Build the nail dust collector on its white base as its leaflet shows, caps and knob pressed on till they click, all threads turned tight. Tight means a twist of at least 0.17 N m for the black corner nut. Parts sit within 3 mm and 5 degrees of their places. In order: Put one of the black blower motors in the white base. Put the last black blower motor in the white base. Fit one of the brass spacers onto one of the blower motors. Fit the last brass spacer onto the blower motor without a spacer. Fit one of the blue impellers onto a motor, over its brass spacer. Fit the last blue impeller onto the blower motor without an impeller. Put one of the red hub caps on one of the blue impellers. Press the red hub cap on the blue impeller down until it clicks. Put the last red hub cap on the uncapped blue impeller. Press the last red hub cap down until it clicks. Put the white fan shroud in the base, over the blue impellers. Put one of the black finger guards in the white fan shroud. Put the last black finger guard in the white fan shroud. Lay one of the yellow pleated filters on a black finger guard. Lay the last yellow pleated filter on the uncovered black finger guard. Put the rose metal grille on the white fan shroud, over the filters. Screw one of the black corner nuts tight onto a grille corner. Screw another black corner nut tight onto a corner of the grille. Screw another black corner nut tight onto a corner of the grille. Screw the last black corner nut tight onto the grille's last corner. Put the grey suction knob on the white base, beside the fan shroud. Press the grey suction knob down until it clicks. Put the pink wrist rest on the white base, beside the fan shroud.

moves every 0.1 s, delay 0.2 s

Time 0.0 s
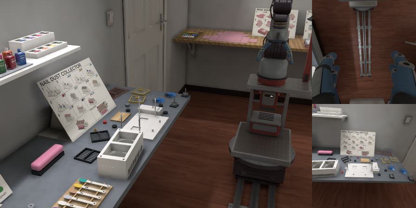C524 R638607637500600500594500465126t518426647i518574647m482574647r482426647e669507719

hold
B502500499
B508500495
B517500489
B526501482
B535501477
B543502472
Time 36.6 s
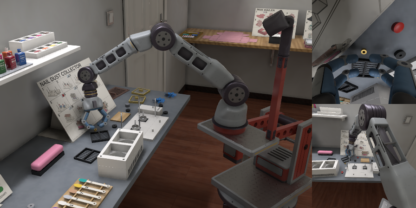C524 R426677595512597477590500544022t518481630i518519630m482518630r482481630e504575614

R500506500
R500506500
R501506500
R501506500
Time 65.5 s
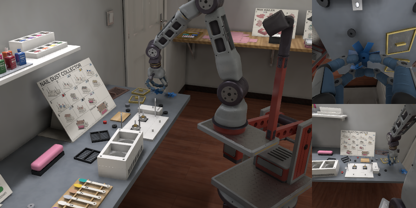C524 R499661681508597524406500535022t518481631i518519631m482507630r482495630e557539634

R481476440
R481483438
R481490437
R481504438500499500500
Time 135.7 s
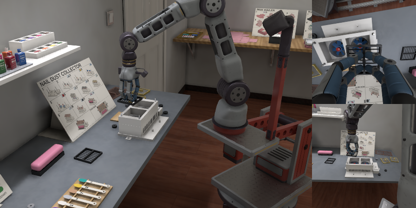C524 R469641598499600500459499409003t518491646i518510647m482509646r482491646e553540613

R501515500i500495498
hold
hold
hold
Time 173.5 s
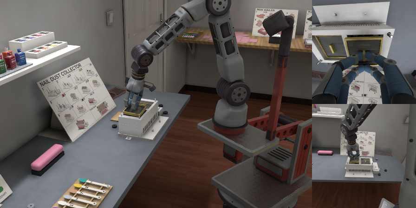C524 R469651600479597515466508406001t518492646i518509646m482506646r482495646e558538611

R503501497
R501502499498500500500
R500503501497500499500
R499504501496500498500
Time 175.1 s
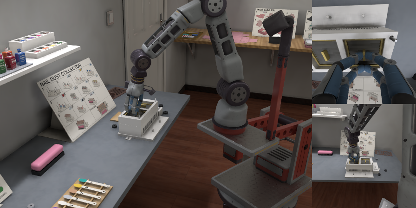C524 R469657600482598508466501406001t518492646i518509646m482506646r482495646e554540611

R500500500
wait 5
Rt500507497i500490496m500491496r500510496
Rt500503499i500496499m500496499r500504499
Rt500499500i500501500m500501500r500499500
hold
Rt500499500i500501500
Rt500499500m500501500r500499500
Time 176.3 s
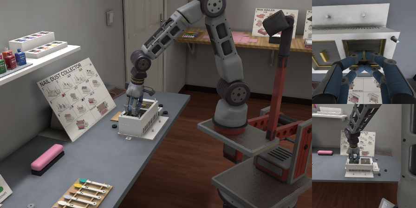C524 R469658600482598508466501406004t518491647i518510646m482508646r482494647e553540611

Rt500497500i500503500m500502500r500498500
Rt500493500i500507500m500506500r500492500
Ri500508500m500506500r500492500
Rt500495500i500508500m500505500
Rt500499500i500506500
Rm500502500r500498500
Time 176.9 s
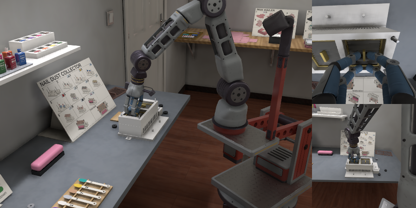C524 R469658600482598508466501406015t518485646i518516646m482513646r482488646e553540611

Ri500503501
Ri500497501
hold
Ri500496500
Rt500503499i500497499m500496499r500504499
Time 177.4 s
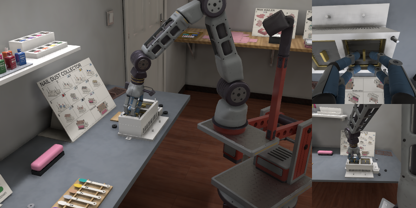C524 R469658600482598508466501406021t518484646i518520647m482516646r482484646e553540611

R499496502t500502499m500497499r500503499
R498489505t500500499m500499500r500501500
R493483517t500497501i500501501m500504501r500496501
R488484533499501498500t500497501
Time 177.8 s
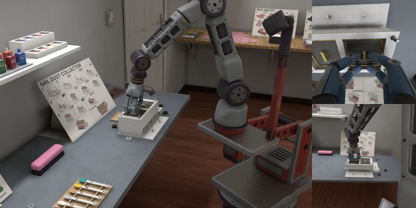C524 R469657601482598508466501406016t518486646i518517646m482513646r482486646e553540611

R482489548499502497500
R479494558499503497500
R477497563499503497500m500501500
R477497565499503498500
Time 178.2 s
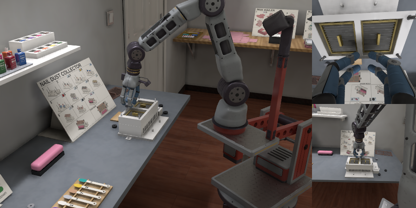C524 R464652615485599507465501406020t518483646i518518647m482517646r482483647e553540615

R477500564499503497500
R477502564499503497500
R476506564499503497500
R477507564499503498500
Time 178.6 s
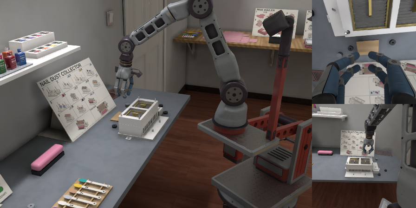C524 R454651641489599505461500408020t518482646i518518647m482518646r482483647e545543624

R477510563499503498500
R477512563500503498500
R477515563500503498500
R478517562499503498500
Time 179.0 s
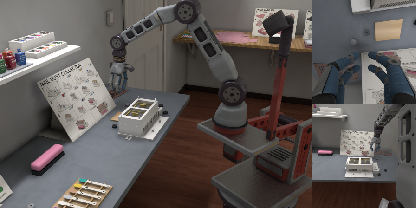C524 R445654666493600503457500410020t518482646i518518647m482518646r482483647e533551636

R478519562499502497500
R478520561499502497500
R479521558499503498500
R481520552499503499500
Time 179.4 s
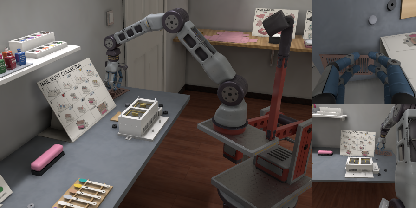C524 R437661691498600502454500411020t518482646i518518647m482518646r482483647e520564650

R485520540
R491518525500501499500
R496513512
hold
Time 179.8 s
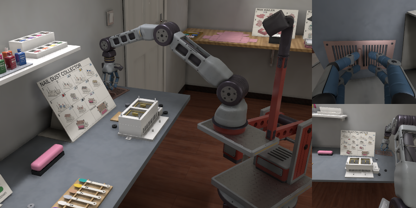C524 R430669710500600500452500412020t518482646i518518647m482518646r482483647e510583663

R499501501
hold
hold
R501505500
R502509502
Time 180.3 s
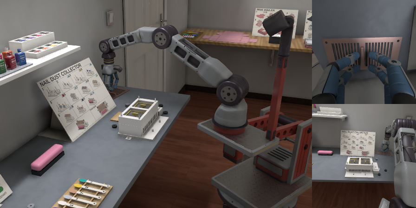C524 R429671712500600500451500413020t518482646i518518647m482518646r482483647e508587665

R502513502
R502514502
R501514501
R501511501
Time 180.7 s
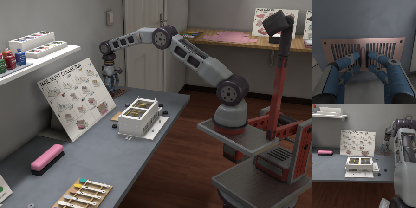C524 R430674712500600500451500413020t518482646i518518647m482518646r482483647e508588666

hold
hold
hold
Rt500503500i500496500m500497500r500504500
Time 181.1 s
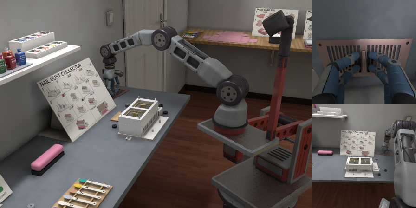C524 R430679713500600500451500413020t518482646i518518647m482518646r482483647e508589666

Rt500505500i500494500m500495500r500505500
Rr500505500
Rt500505500i500494500m500495500r500505500
Rt500505500i500494500m500495500r500505500
Rt500502500i500499500m500495500r500503500
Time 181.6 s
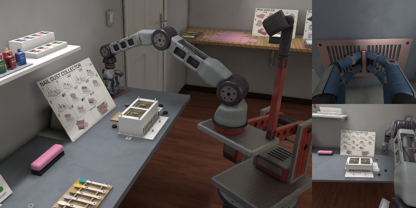C524 R430679713500600500451500413011t518487646i518513647m482514647r482487647e508589666

Rt500503498i500493497m500495498r500506497
Rt500510495i500483492m500485493r500516492
Rt500517491i500475486m500477487r500525486
Rt500518491i500473485m500475486r500526486
R500500500
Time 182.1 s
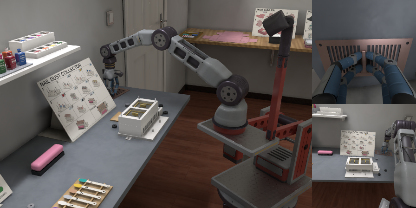C524 R430679713500600500451500413006t518489646i518511647m482511647r482489647e508589666

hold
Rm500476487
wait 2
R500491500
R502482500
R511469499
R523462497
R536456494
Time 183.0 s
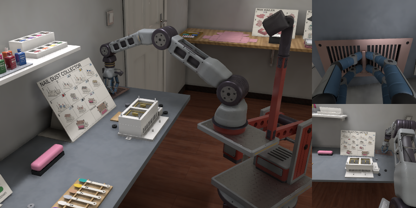C524 R430675713500600500451500413005t518490646i518510647m482510646r482490646e508588666

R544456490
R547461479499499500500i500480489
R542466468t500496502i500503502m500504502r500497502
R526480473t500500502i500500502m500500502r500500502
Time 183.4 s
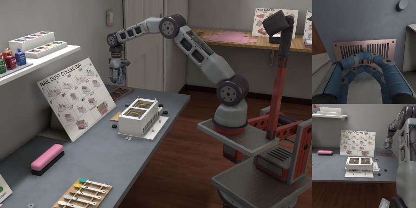C524 R443660710500600500451500413000t518494644i518504644m482505644r482495644e520571662

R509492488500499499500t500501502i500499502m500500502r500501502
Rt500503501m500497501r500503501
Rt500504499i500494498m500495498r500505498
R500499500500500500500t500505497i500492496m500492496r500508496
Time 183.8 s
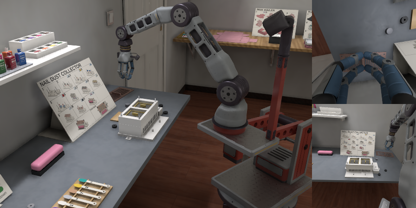C524 R454651701499600500452500412000t518493647i518506647m482508646r482493647e530558654

R498494501t500500498i500498497m500498498r500502497
R494493504t500493499i500507499m500507499r500493499
R484504508t500489500i500512500m500511500r500488500
R477520512500499500500i500511501m500510501r500489501
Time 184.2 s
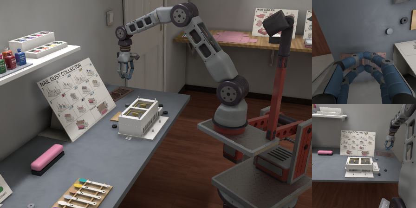C524 R454650701500600500453500412000t518493646i518506646m482507646r482494646e530558654

R471534515
R471539516500499500500
R474539514
R480533511
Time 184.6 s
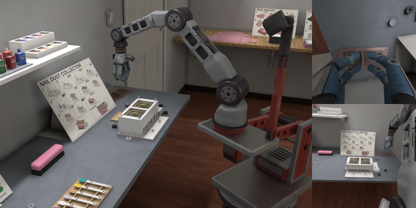C524 R446655706500600500453500412019t518482646i518517646m482517646r482483646e523566658

R488525507
R494518504
R498509501
hold
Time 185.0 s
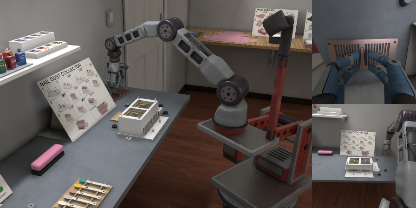C524 R438669710500600500454500411020t518482646i518518647m482518647r482482647e514578663

hold
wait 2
R501502501500499500500
R501505502
R501506503
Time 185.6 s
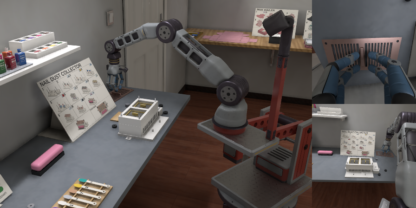C524 R437671711500600500454500411020t518482646i518518647m482518647r482482647e513579664

R501506502
R501505502
R501506502
R500506501
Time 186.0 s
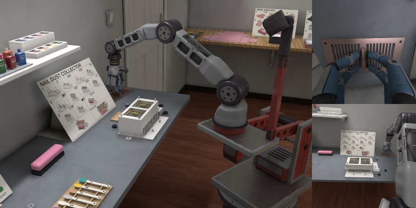C524 R437673712500600500454500411020t518482646i518518647m482518647r482482647e513580665

R500505500
R500505500
R500505500
R500505500
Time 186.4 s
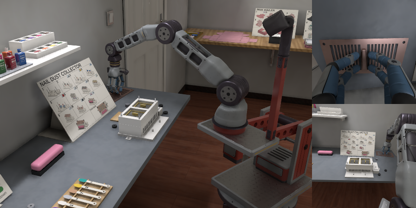C524 R438676712500600500454500411020t518482646i518518647m482518647r482482647e513581665

R500505500
R500505500
R500505500
R500503500
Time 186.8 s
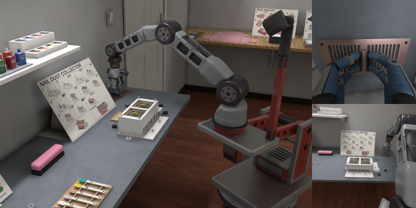C524 R438678712500600500454500411020t518482646i518518647m482518647r482482647e512581665

R500502500
R500500500
hold
hold
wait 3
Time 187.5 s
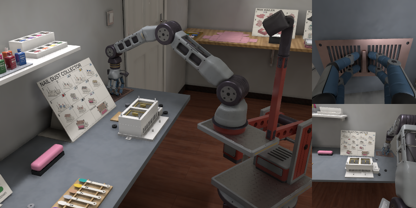C524 R438679712500600500454500411020t518482646i518518647m482518647r482482646e512582665

Rt500503500i500497500m500497500r500503500
Rt500505500i500495500m500495500r500505500
Rm500495500
Rt500504500i500495500m500495500r500505500
Rt500504500i500495500m500495500r500505500
Rt500504500i500495500m500495500r500505500
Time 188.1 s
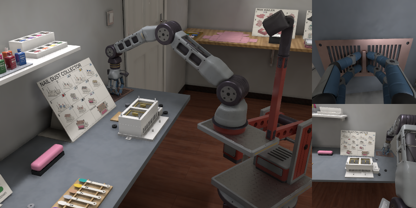C524 R438679712500600500454500411011t518487646i518513647m482513647r482486646e512582665

Rt500502499i500496498m500496498r500504498
Rt500508496i500486494m500486494r500513494
Rt500515492i500477488m500477488r500522488
Rt500517491i500474486m500475486r500525486
Ri500475486
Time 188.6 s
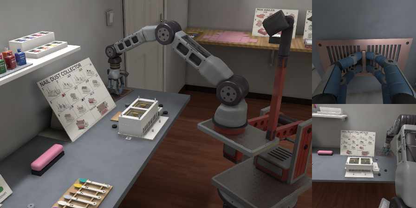C524 R438679712500600500454500411006t518489646i518511647m482511647r482489646e512582665

Rt500516492m500475486
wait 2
R500493500
R500486500
R500476500
R500469500
R501459499
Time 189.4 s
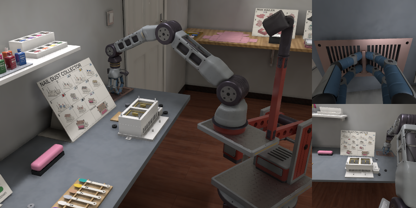C524 R438676712500600500454500411005t518490646i518510646m482510646r482489646e513581665

R503454497
R510453490500499500500
R519456482
R529467473500499499500
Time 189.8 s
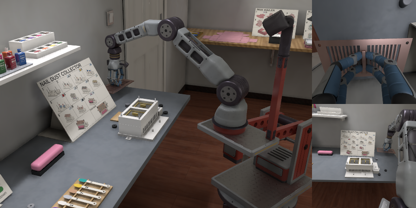C524 R438662712500600500454500411005t518490646i518510646m482510646r482489646e516576663

R535478468500498499500
R537488463
R535491459500498500500
R529494454
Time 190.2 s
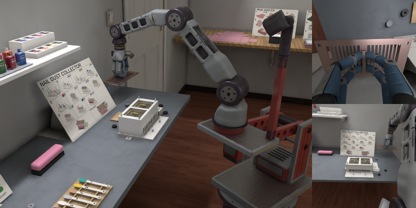C524 R448648702500600500456500410005t518490646i518510646m482510646r482489646e526561655

R524494451499498500500
R519495450499498500500
R517494449499498499500
R513494447500498499500
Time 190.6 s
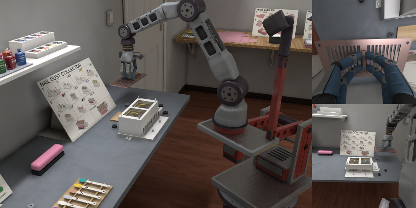C524 R460646684500600500458500409005t518490646i518510646m482510646r482489646e539549644

R511494446500498499500
R509495446500498500500
R507495447499498500500
R506494446499498500500
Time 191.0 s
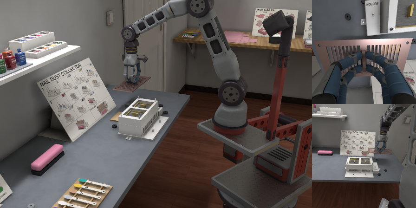C524 R466643663500600501461501408005t518490646i518510646m482510646r482489646e547543633

R505495446499498500500
R506494446500498500500
R505495447500498500500
R505497447499498500500
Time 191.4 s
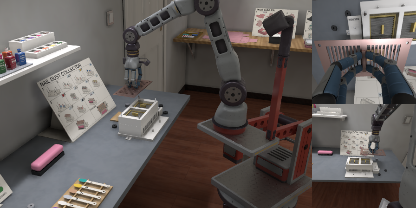C524 R469642642500600500463500407005t518490646i518510646m482510646r482489646e553540625

R505502451499498500500
R505508460499498500500
R503514470
R501517483
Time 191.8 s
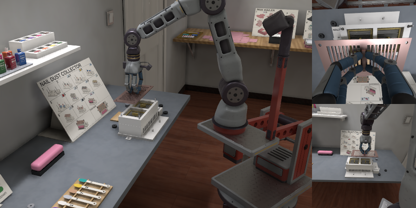C524 R471641621500600500466500406004t518490646i518510646m482510646r482490646e556539619

R501515493
R500509499
hold
hold
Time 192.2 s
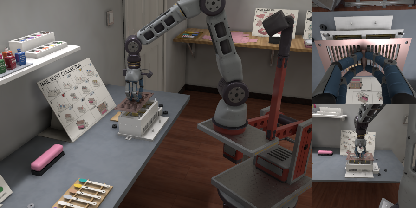C524 R471647612500600500467500406004t518490646i518510646m482510646r482490646e554539617

hold
R501499500
R504500499
R506500498
R506500498
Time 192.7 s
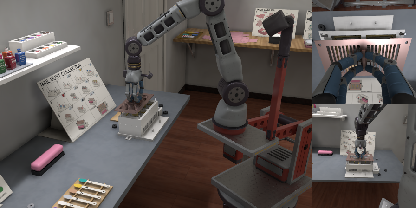C524 R472648612500600500467500406004t518490646i518510646m482510646r482490646e554539617

R505500498
R506500498
R506500497
R506500497
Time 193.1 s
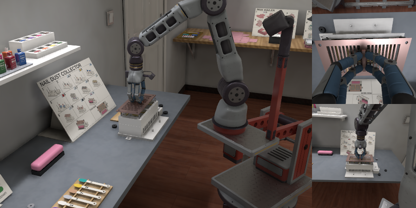C524 R474648612500600500467500406004t518490646i518510646m482510646r482490646e556539617

R504501498
R503501499
R501501500
R500502500
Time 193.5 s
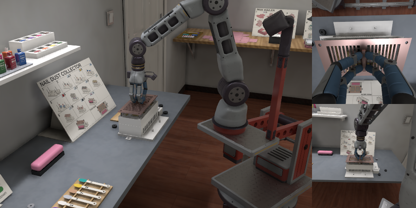C524 R476648611500600500467500406004t518490646i518510646m482510646r482490646e557538616

R500503500
R500504500
R500504500
R500505500
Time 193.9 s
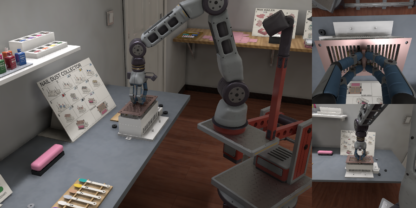C524 R476650611500600500467500406004t518490646i518510646m482510646r482490646e557538616

R500505500
R500505500
R500505500
R500505500
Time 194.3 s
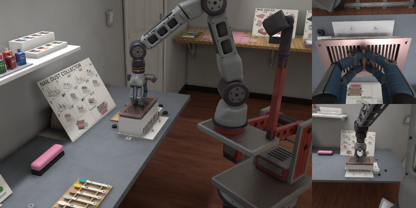C524 R476652611500600500467500406004t518490646i518510646m482510646r482490646e556539616

R500505500
R500505500
R500504500
hold
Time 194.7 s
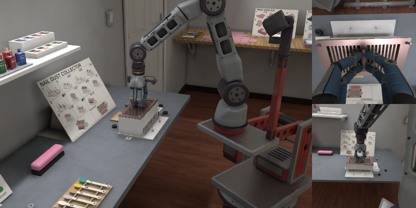C524 R476654611500600500467500406004t518490646i518510646m482510646r482490646e555539616

hold
R500500500
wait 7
Rt500513494i500482491m500481491r500519491
Rt500504498i500494497m500493497r500507497
Rt500499500i500501500m500501500r500500501
Rr500499500
Rt500499500
Ri500500499m500500499r500500499
Rt500497500i500502500m500502500r500498500
Rt500497500i500504500m500503500r500497500
Ri500503500m500503500
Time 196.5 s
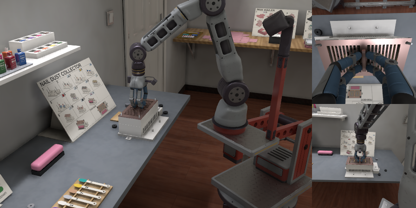C524 R476654611500600500467500406009t518487646i518512646m482512646r482487646e555539616

Ri500503500m500503500r500498500
Rt500499500
Rr500499500
Rr500499500
